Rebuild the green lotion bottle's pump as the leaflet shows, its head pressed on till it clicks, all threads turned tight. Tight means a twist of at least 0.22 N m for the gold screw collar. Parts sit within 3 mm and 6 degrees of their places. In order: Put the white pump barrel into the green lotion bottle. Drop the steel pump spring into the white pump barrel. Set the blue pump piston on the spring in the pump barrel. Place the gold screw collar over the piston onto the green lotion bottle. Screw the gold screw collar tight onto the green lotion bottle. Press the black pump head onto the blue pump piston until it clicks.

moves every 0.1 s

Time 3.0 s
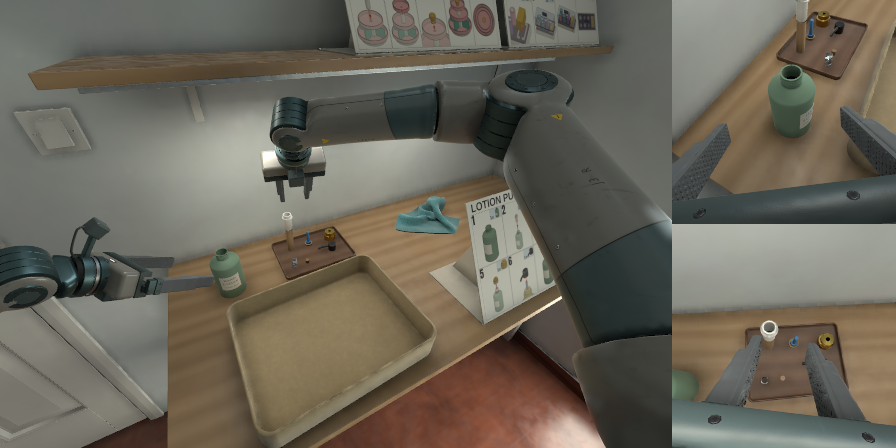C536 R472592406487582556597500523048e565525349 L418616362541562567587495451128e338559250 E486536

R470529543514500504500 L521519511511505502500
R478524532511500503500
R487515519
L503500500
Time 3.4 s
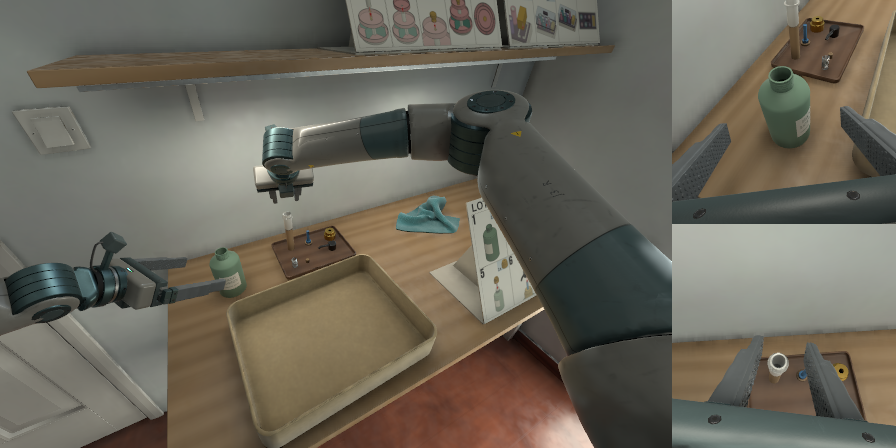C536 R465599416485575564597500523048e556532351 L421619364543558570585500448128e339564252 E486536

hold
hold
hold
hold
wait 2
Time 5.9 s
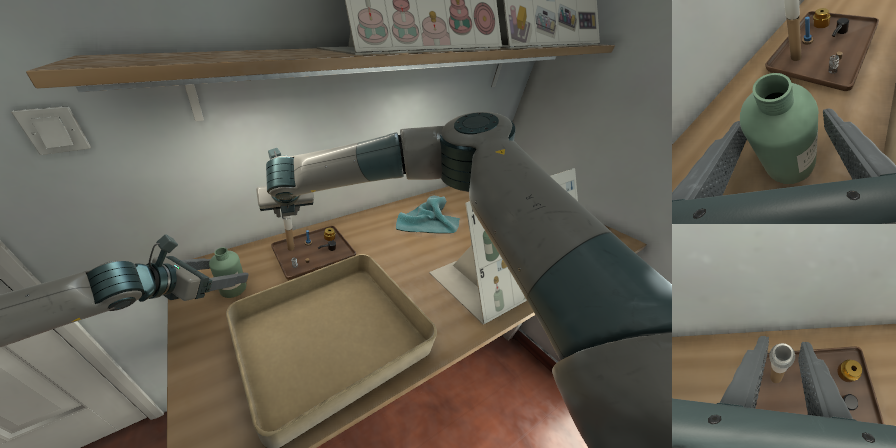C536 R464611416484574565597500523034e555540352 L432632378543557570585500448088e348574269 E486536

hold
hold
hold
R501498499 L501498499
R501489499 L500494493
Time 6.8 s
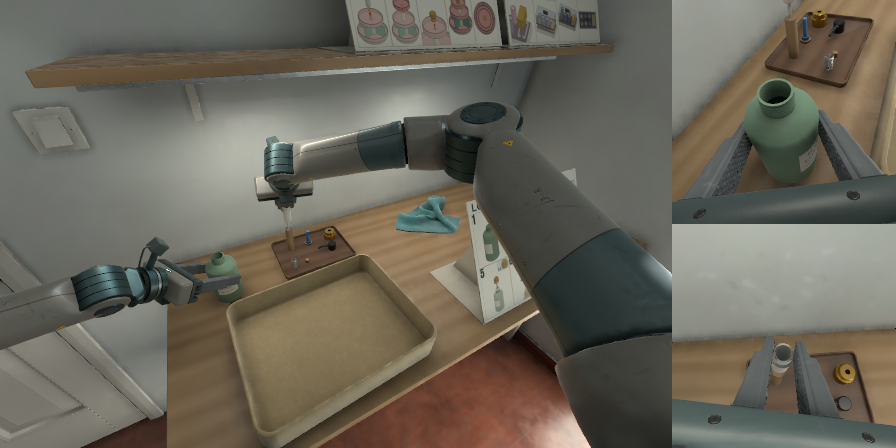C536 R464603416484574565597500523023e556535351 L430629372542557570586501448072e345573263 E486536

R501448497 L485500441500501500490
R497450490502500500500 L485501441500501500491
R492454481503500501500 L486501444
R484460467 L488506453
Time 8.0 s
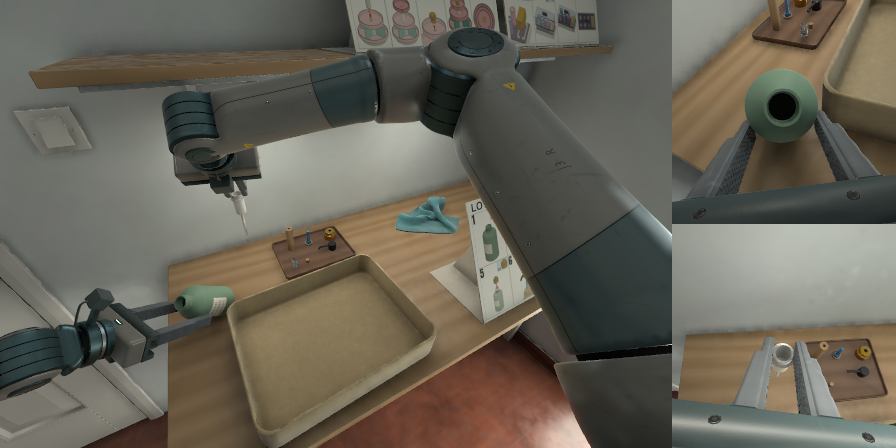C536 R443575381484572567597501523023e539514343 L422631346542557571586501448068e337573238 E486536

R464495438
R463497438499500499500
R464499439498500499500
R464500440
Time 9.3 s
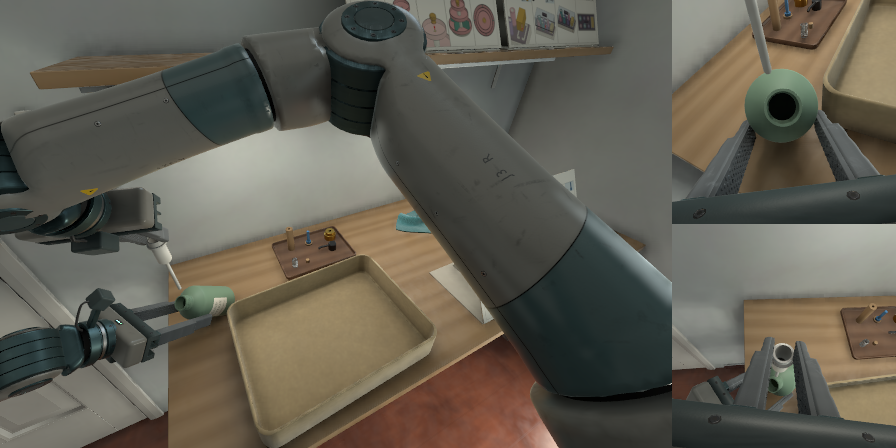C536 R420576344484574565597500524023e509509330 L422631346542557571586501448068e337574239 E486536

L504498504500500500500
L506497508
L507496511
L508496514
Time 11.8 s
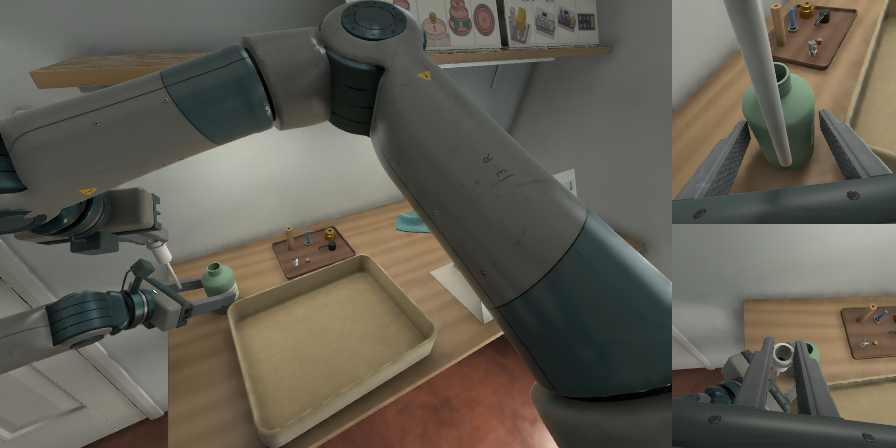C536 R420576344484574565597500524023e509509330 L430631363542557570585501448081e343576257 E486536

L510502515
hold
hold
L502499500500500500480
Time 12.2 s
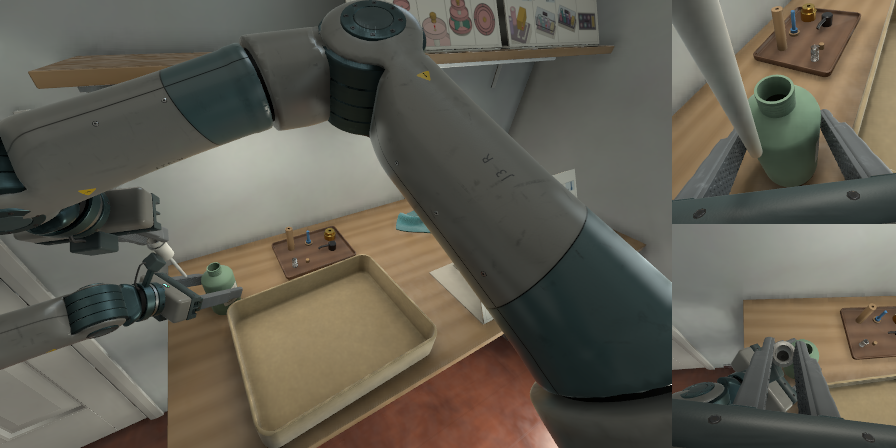C536 R420576344484574565597500524023e509509330 L432632366543557570586500448081e344577260 E486536

hold
hold
hold
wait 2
L498496493
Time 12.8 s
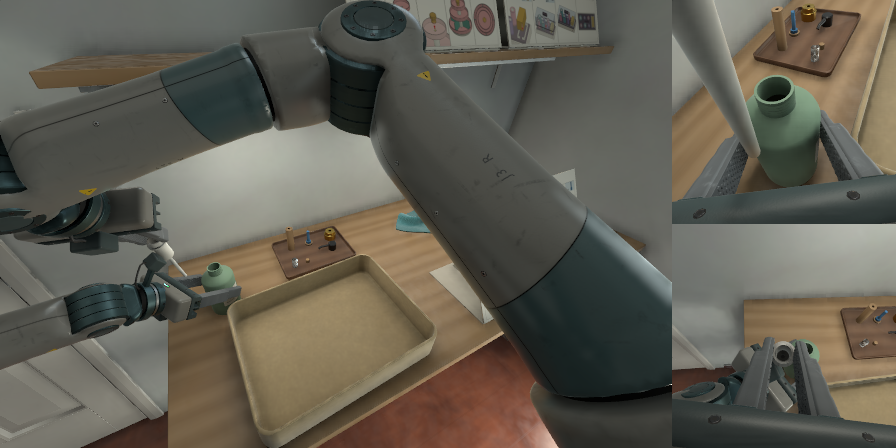C536 R420576344484574565597500524023e509509330 L432632367543557570586500448072e344577261 E486536

L495494486
L489493474
L485494465
L482496459
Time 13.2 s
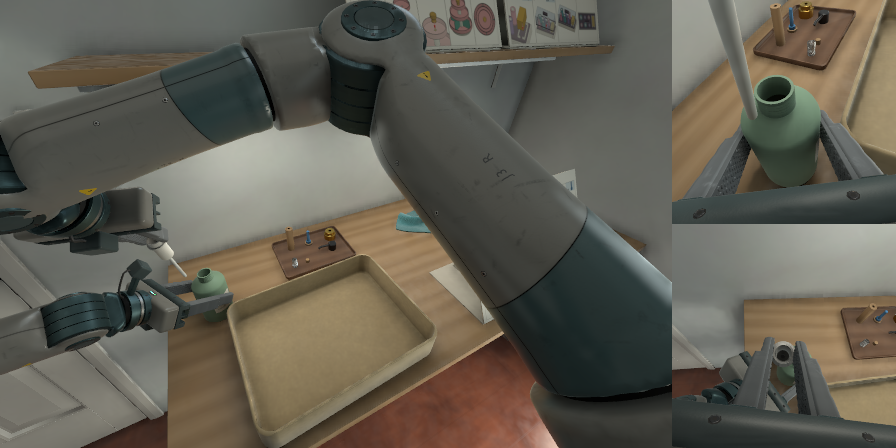C536 R420576344484574565597500524023e509509330 L428631359543557570586500448072e342575254 E486536

L481498458
L484502463
L487505471
L493505482
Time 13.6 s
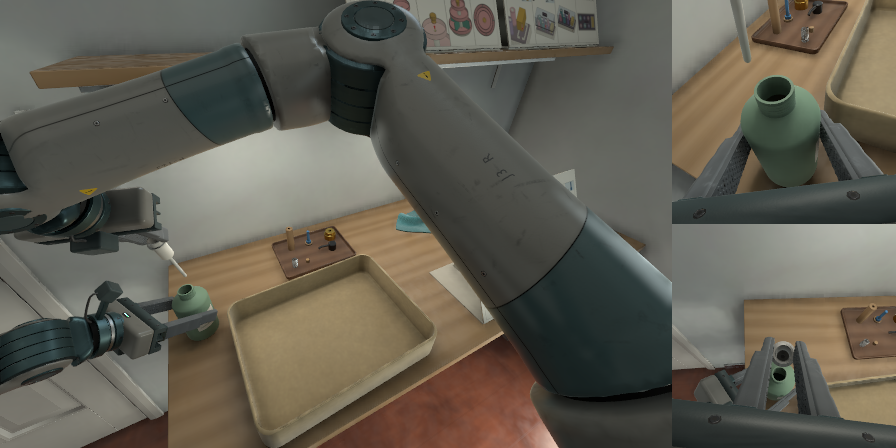C536 R420576344484574565597500524023e509509330 L423632348543557570586500448072e338574242 E486536

hold
L500500496
hold
R501499499
hold
R501500499
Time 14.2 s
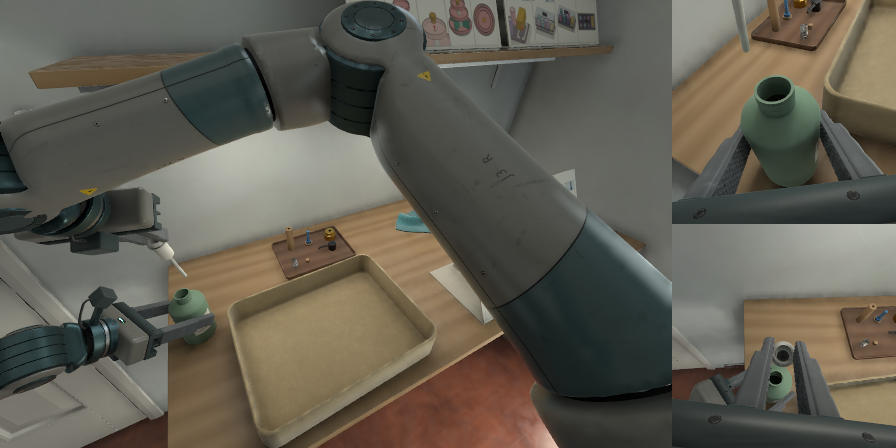C536 R420576344484574565597500524023e509509330 L422632347543557570585500448072e337574240 E486536

R501507499498500500500
R501516500496500500500
R501524500494500500500
R501529500493500500500
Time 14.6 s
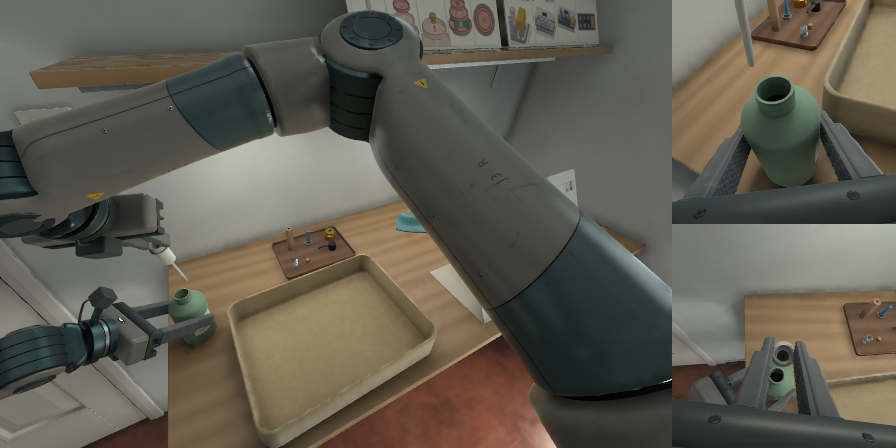C536 R420579344484576563597500524023e509512331 L422632347543557570585500448072e337574240 E486536

R501530500493500500500
R501531499493500500500
R501530499493500500500
R502531499492500500500
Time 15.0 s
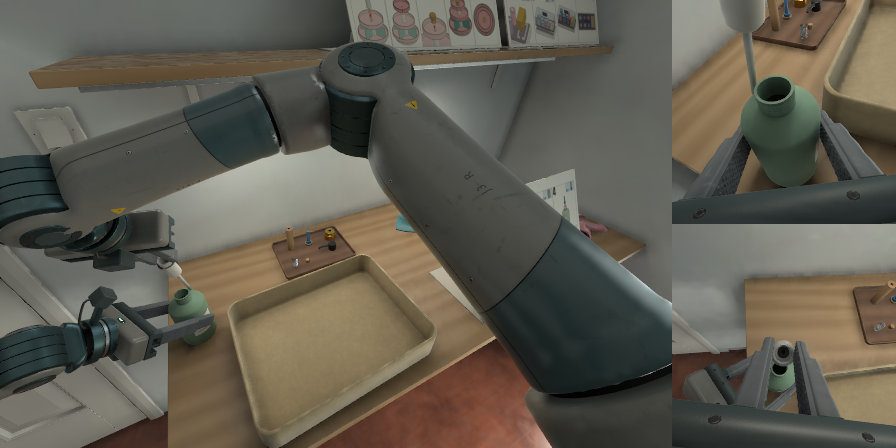C536 R420589344484581557597502524023e509518334 L422632347543557570585500448072e337574240 E486536

R501531499492500500500
R501531499492500500500
R501530499493500500500
R501530499493500500500
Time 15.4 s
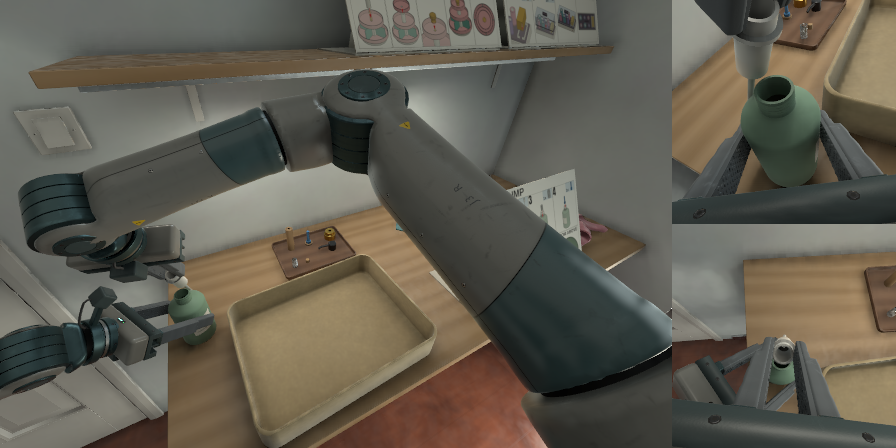C536 R420599344485585550597504523023e509525337 L422632347543557570585500448072e337574240 E486536

R501529499493500500500
R501530500493500499500
R501527500494500499500
hold
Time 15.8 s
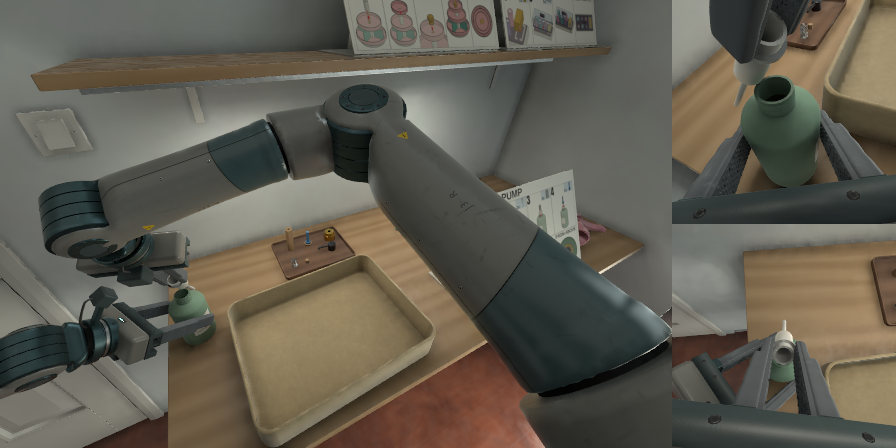C536 R418602344484587547597506523023e508528339 L421632347543557570586500448072e336574240 E486536

hold
R500526501
hold
hold
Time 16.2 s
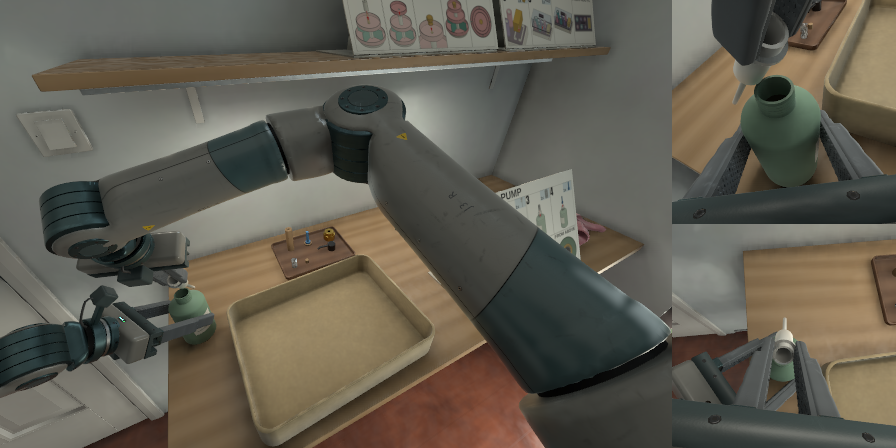C536 R418602345484587547597506523023e508529339 L421632348543557570586499448072e336574241 E486536

R501516500496500499500
R501506500497500499500
R501496499498500500500
R501485499499501501500
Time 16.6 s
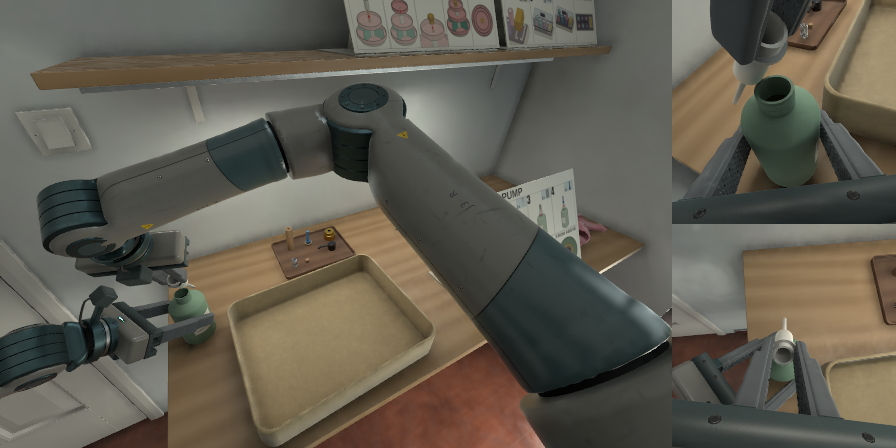C536 R418602344484587547597506523023e508528339 L421632347543557570586500448072e336574240 E486536

R501473498500503503500
R502460498500507505500
R503455498499511508500
R502456499497515510500
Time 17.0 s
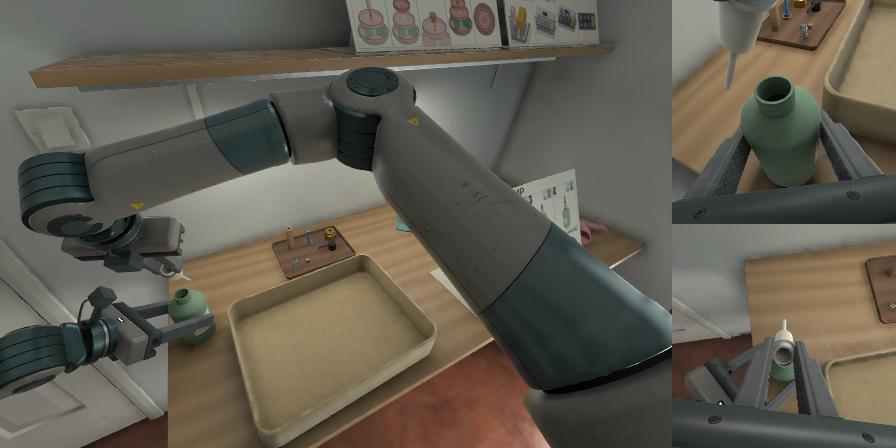C536 R420593344483587547598510517023e512523338 L422632347543557570585500448072e337574240 E486536

R502458500495517511500
R502460499494518511500
R502465498492518511500
R503471498490518510500
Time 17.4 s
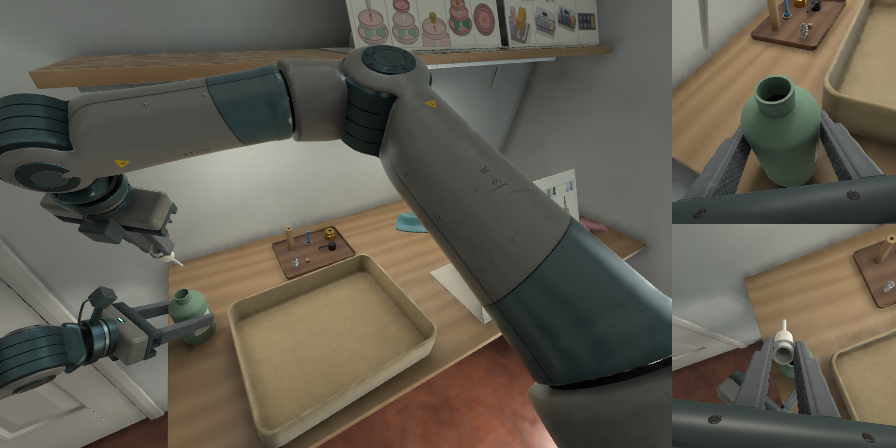C536 R420582344482587546598520500023e514518337 L422632347543557570585500448072e337574240 E486536

R503479498487518509500
R503486497485518508500
R503492497485519508500
R503495496485519507500
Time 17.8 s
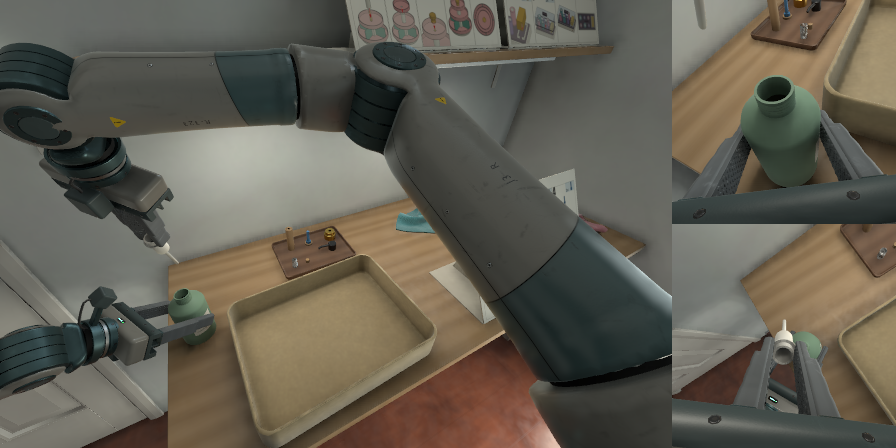C536 R420575343481592536592529475023e516518338 L422632347543557570585500448072e337574240 E486536

R503498497485520506500
R503499497485520505500
R503500497486520504500
R503501497487520504500
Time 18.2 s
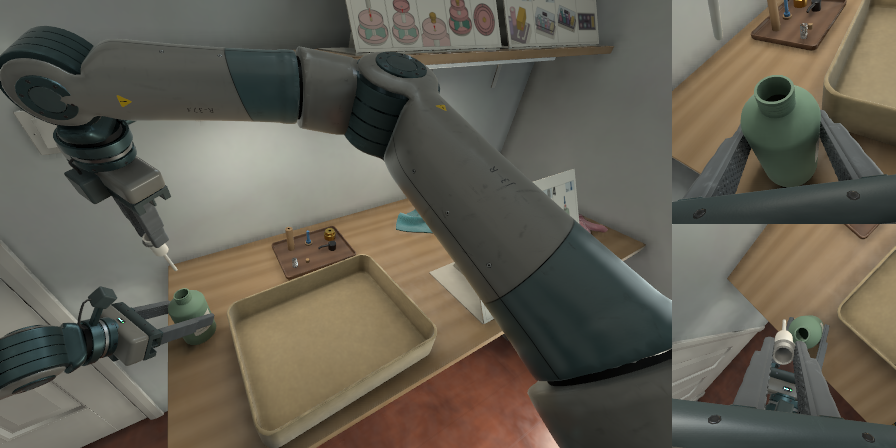C536 R421575342482595525583528451023e517520339 L422632347543557570585500448072e337574239 E486536

R503502496487520503500
R503501496488521503500
R503501496488521502500
R503501497489521501500
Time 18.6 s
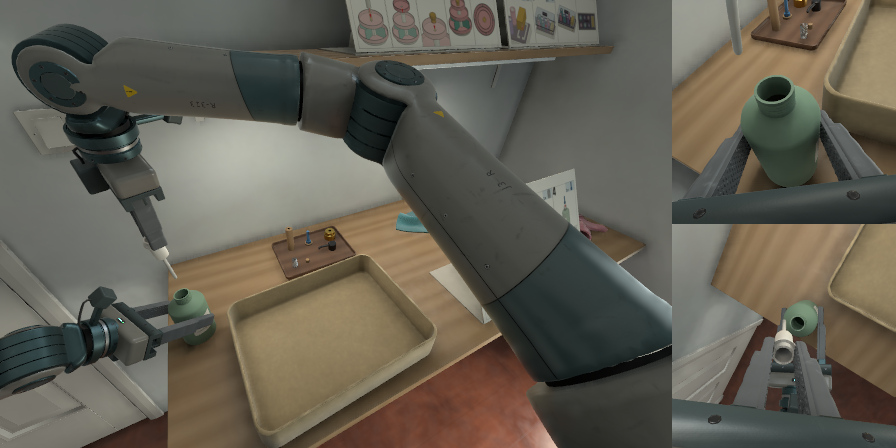C536 R422576341484597515569522431023e517522340 L422632347543557570585500448072e337574239 E486536

R503501497490521501500
R502501497491522500500
R502500497492522501500
R502500497493522501500
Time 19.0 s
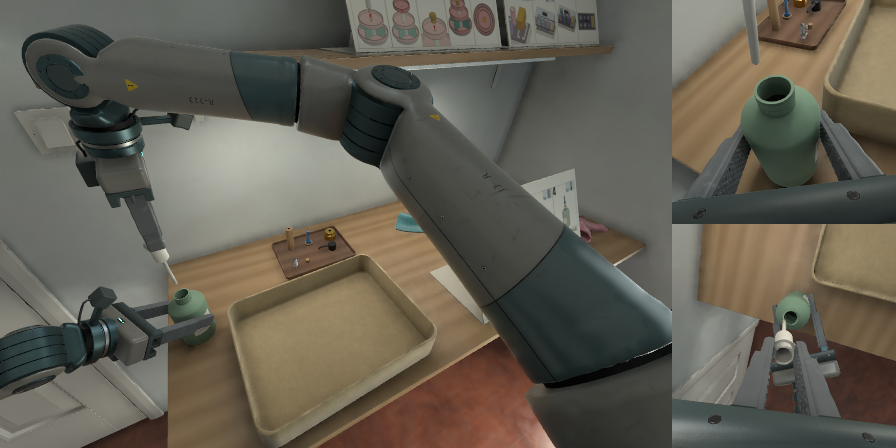C536 R422576341486599509550515415023e516523340 L422632347543557570585500448072e337574239 E486536

R502499498495521501500
R502499498496519501500
R502499498498513501500
hold
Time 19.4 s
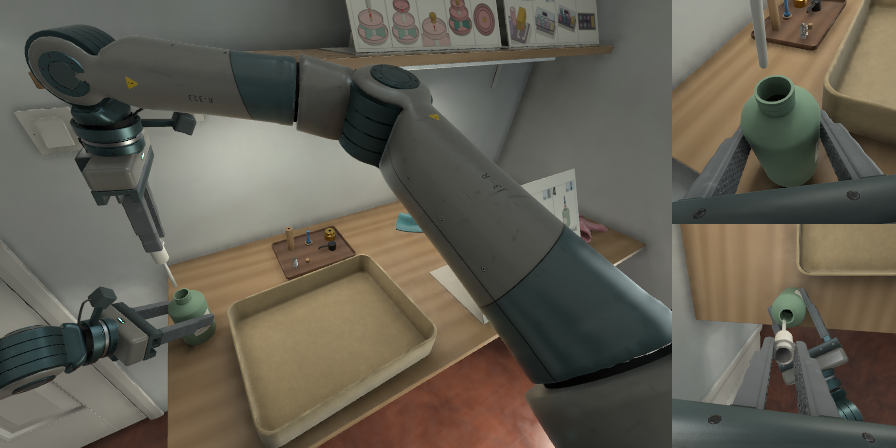C536 R422576340487599506531510406023e516523339 L422632347543557570585500448072e337574239 E486536

R501499499500503500500
hold
hold
hold
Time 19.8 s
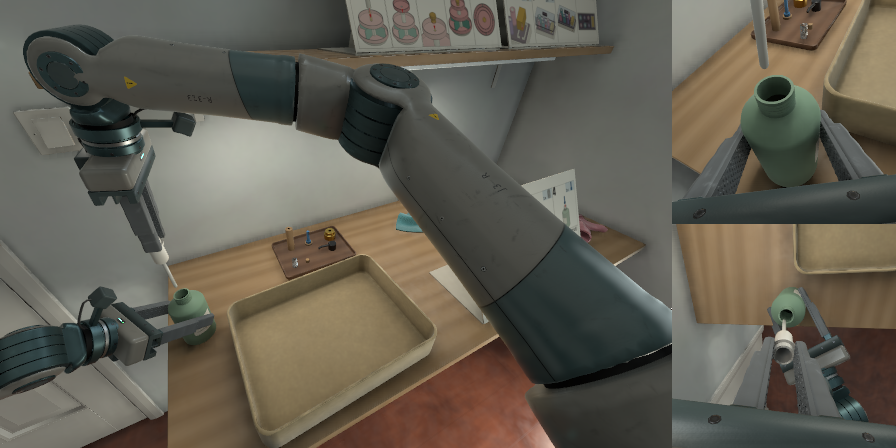C536 R422576340487599507529510405023e515523339 L422632347543557570585500448072e337574239 E486536

R503504499
R505510498
R504519499
R502526500499500500500
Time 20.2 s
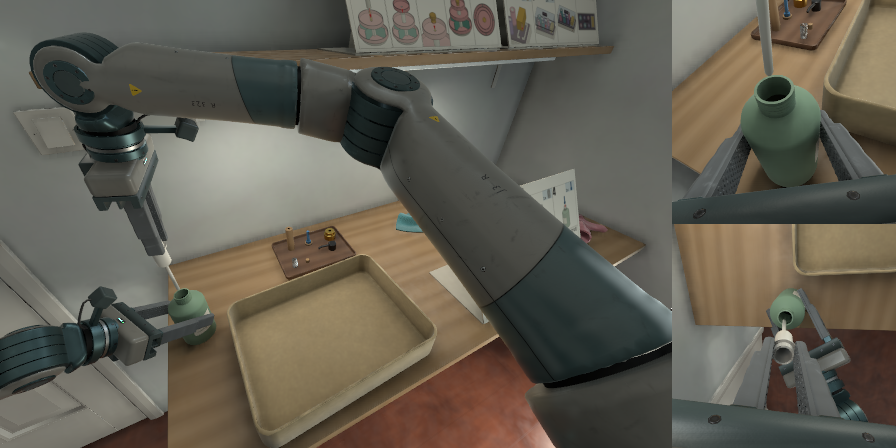C536 R423579340487599507529510405023e516524340 L422632347543557570585500448072e337574240 E486536

R499532502498500499500
R498535504
R497535504497500498500
R497533505496500497500
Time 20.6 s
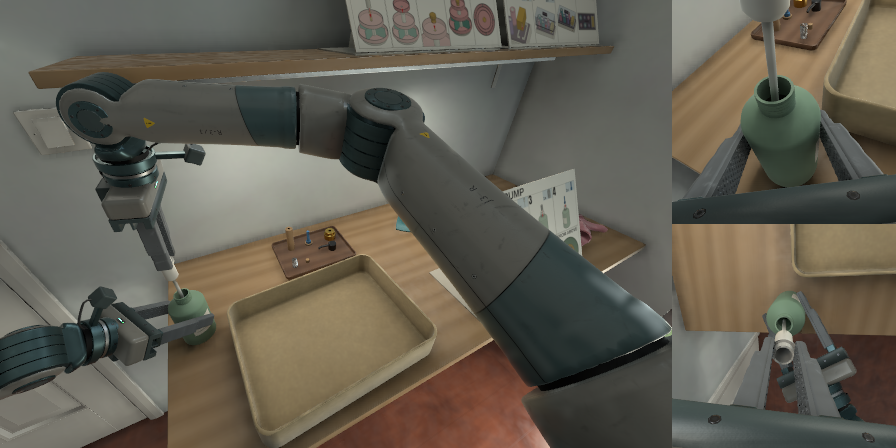C536 R422589341488599505529508405023e515530342 L422632347543557570585500448072e337574239 E486536

R498530504495500497500
R499526503495500497500
R500519502
R500513501498500498500
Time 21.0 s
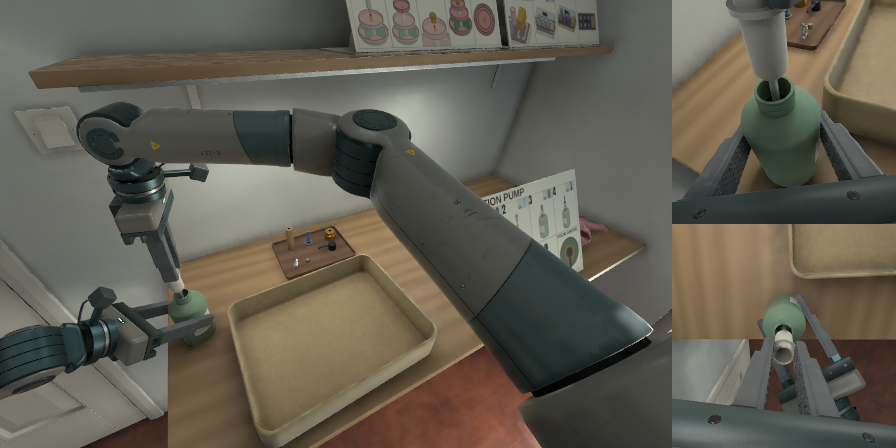C536 R421597343491600500529502404023e512537342 L422632347543557570585500448072e337574239 E486536

hold
hold
R501501500
hold
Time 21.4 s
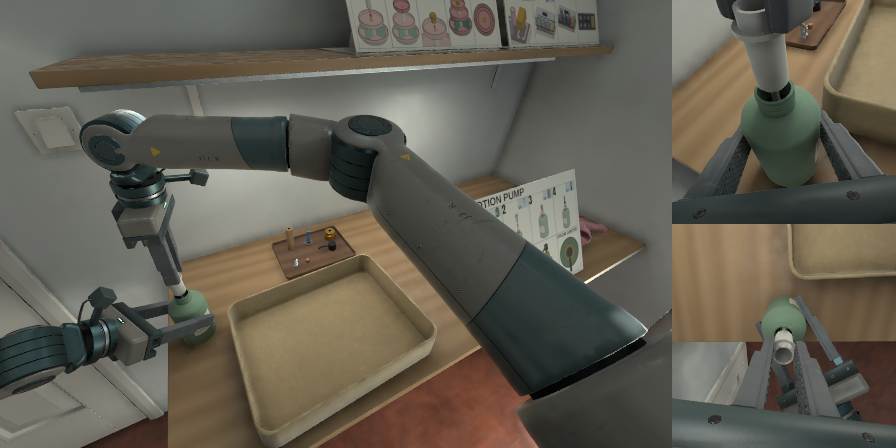C536 R421600343493600498529501404023e511538342 L422632347543557570585500448072e337574239 E486536

hold
hold
R501499499499500500500
R501500500
R501503500
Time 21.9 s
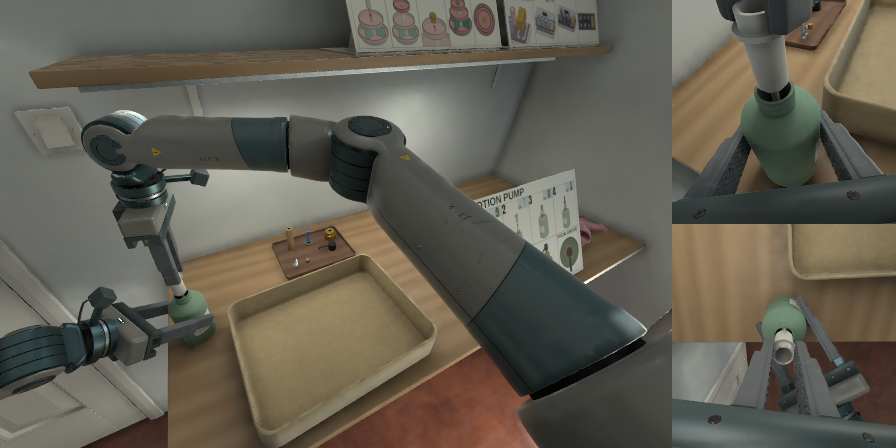C536 R421600343493600498529500404023e511538342 L422632347543557570585500448072e337574239 E486536

R501507499
R501511499
R501514499
R502517499
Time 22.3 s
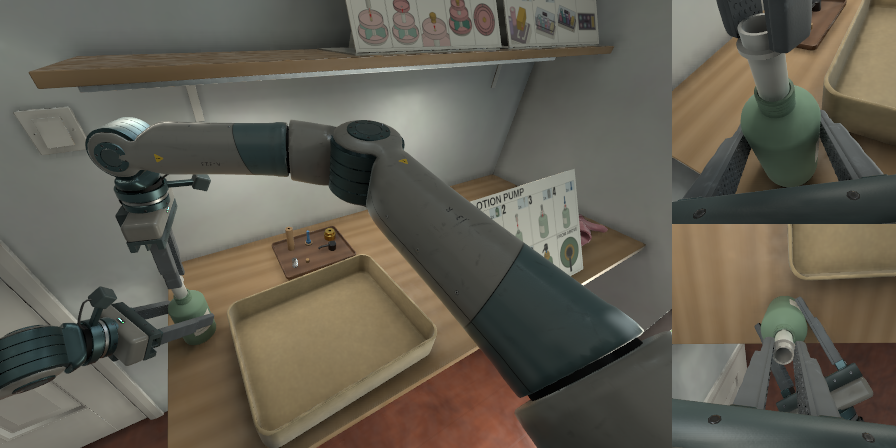C536 R421603343493600498529500404023e511540342 L422632347543557570585500448072e337574239 E486536

R502520499
R502521499
R501519499500500500514
R501514499
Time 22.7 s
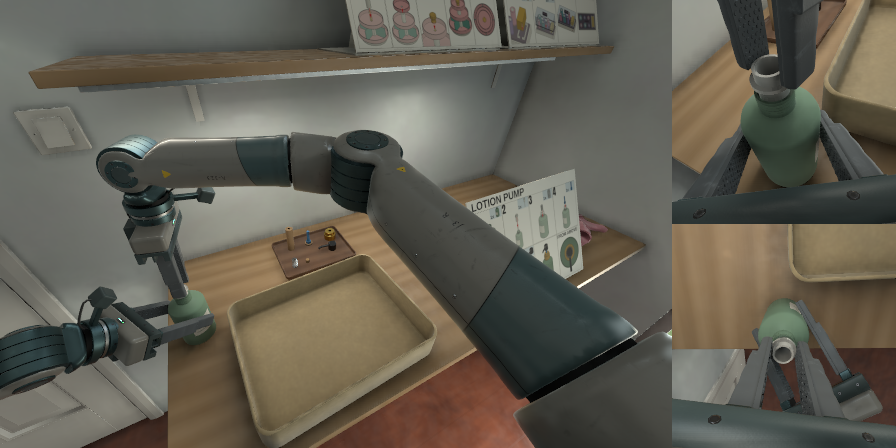C536 R421610343493600498529500404037e511544343 L422632347543557570585500448072e337574239 E486536

hold
hold
R501498499
R501491499
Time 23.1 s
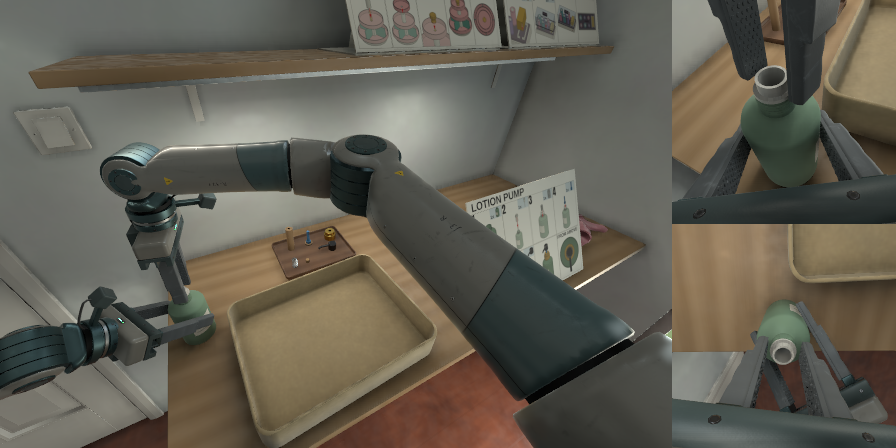C536 R421612343493600498529500404037e511545343 L422632347543557570585500448072e337574239 E486536

R503484501
R510482507
R520485515500500499500
R532490528
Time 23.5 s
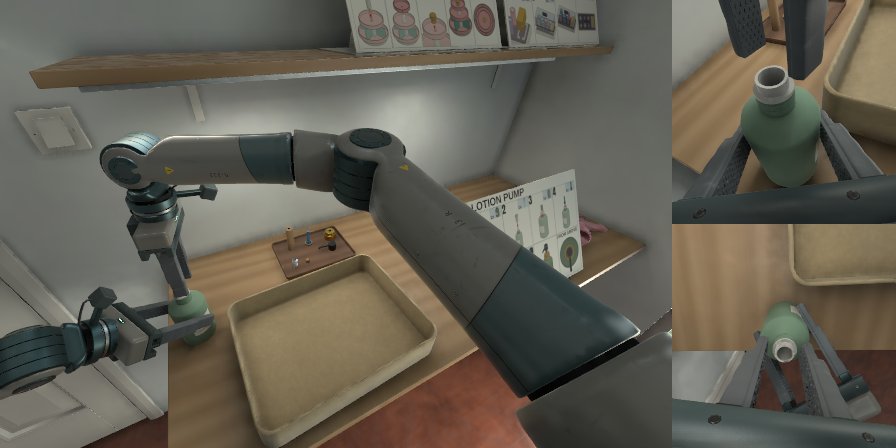C536 R423608345493600498529500404037e513542343 L422632347543557570585500448072e337574240 E486536

R542494540500500498500
R549498549501500498500
R552501553
R553506555501501498500
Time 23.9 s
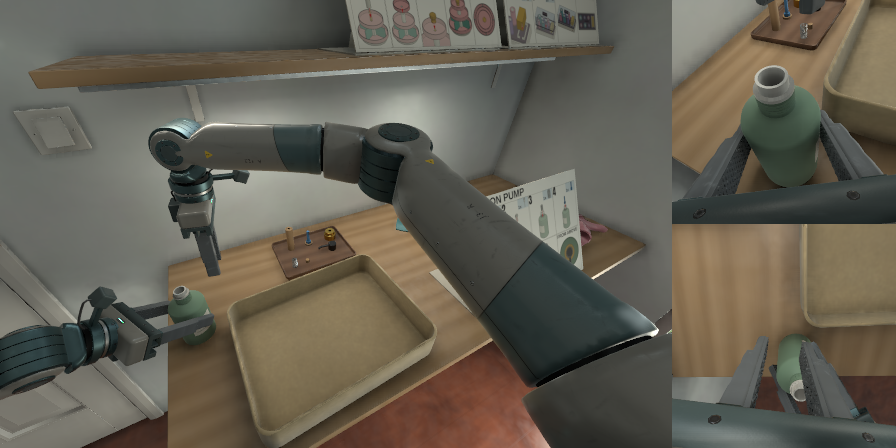C536 R434606356495600498529500404037e524542348 L422632347543557570585500448072e337574239 E486536

R552509555501501498500
R552514555501500497500
R551518554501500497503
R550525552
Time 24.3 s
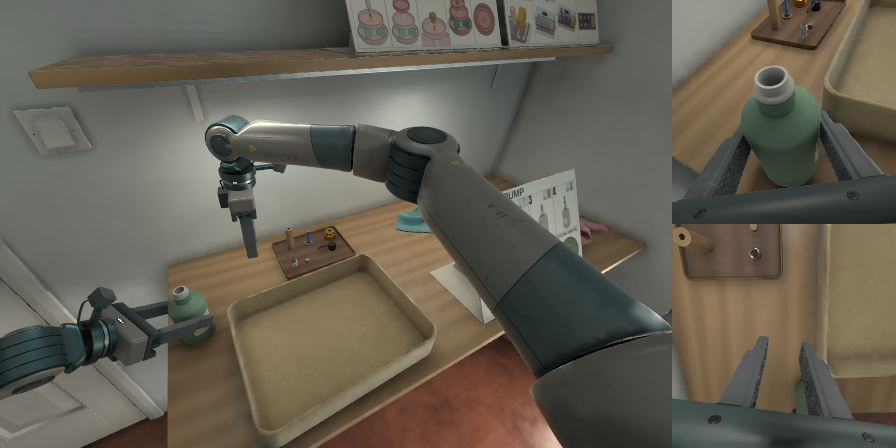C536 R452610375497600499529499404038e535545351 L422632347543557570585500448072e337574239 E486536

R547531550501500498500
R543540545
R538546539501500498500
R528544528
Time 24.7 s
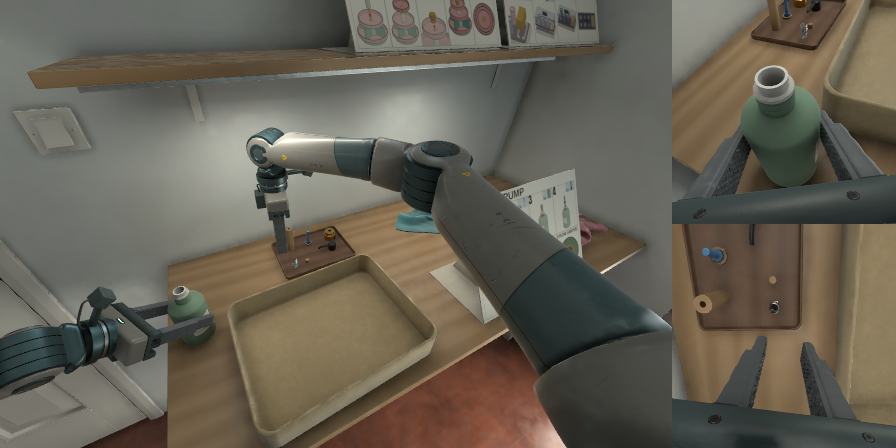C536 R465622390499600499529499404040e542551353 L422632347543557570585500448072e337574239 E486536

R520538519
R511525510
hold
hold
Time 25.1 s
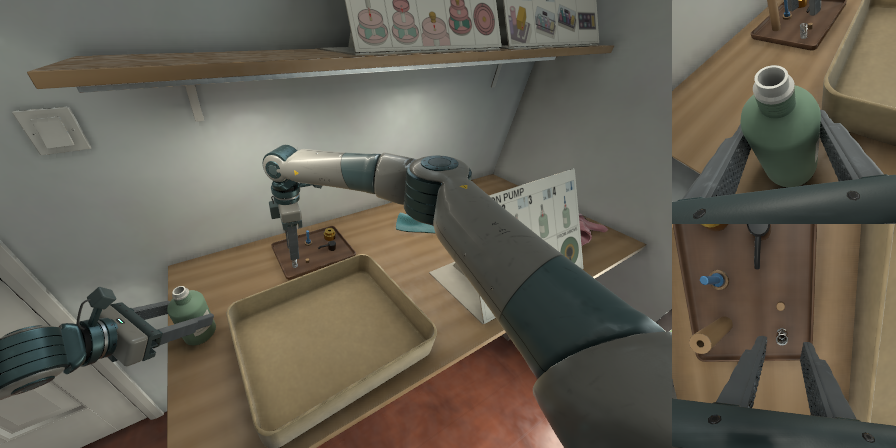C536 R470632395500600499529499404040e544557353 L422632347543557570585500448072e337574239 E486536

hold
hold
R501509500501500500497
R500518500501500500488
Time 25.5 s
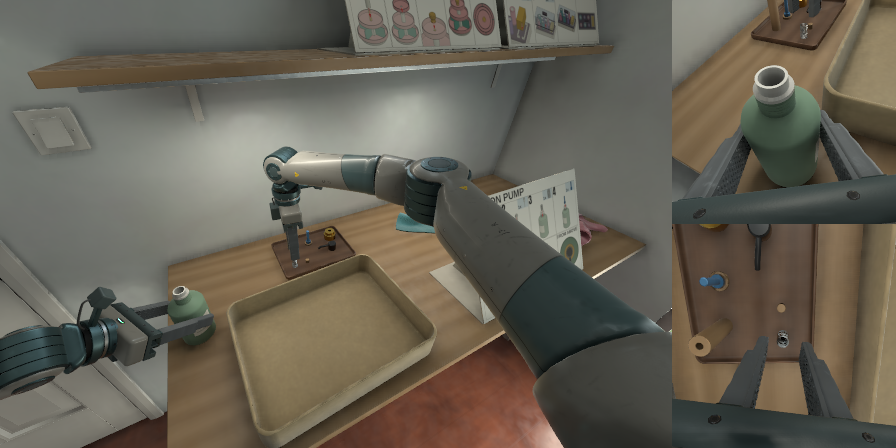C536 R470633395500600500529500404027e544557353 L422632347543557570585500448072e337574239 E486536

R500525500
R500524500
R501517499
R501509499
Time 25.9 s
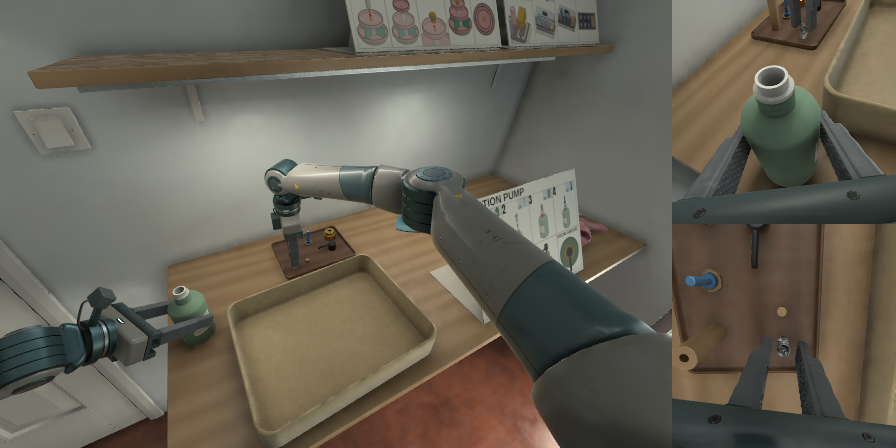C536 R470640395500600500529500404028e543562353 L422632347543557570585500448072e337574239 E486536

hold
R501500499500500500485
R501499499
hold
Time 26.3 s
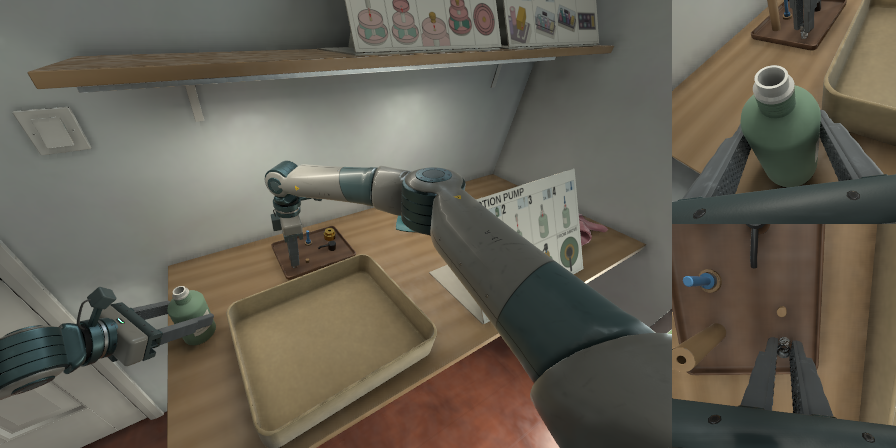C536 R470641395500600500529500404015e543562353 L422632347543557570585500448072e337574239 E486536

hold
R501497500
R501487499
R500474498
R497456495501500501500
